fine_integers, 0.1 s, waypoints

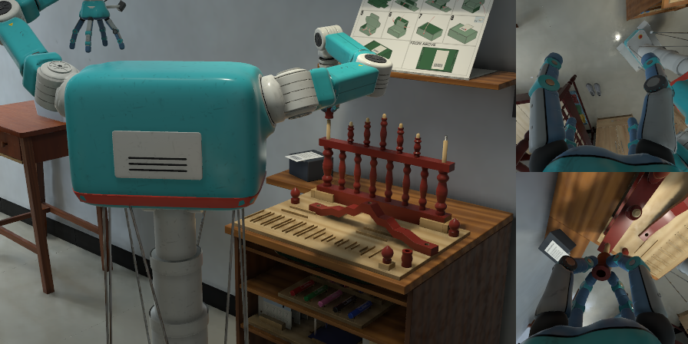R 588 -354 306, 15 -3 -99, -63 77 -12, 21, tips 0 -17 123, 17 0 123, 0 18 123, -17 0 123. L 440 312 505, 0 0 -100, 0 -100 0, 126, tips 0 73 123, 73 0 123, 0 -73 123, -73 0 123. Base. Camera -1501 -368 746, 95 11 -30, 11 -99 -1
58756,-35411,30572,-10256,28296,-1160,2137,0,-1721,12277,1720,0,12260,0,1756,12270,-1749,0,12269,43955,31171,50454,31401,-12,-42,12610,0,7268,12314,7277,0,12309,0,-7278,12309,-7278,0,12309,0,0,0

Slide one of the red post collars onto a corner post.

58761,-35434,29719,-10154,28352,-1031,786,0,-513,11676,-180,200,11260,0,-185,11284,151,200,11269,43950,31162,50488,31419,-11,-4,12610,0,7273,12311,7281,0,12308,0,-7279,12308,-7280,0,12308,-1,-5,-5
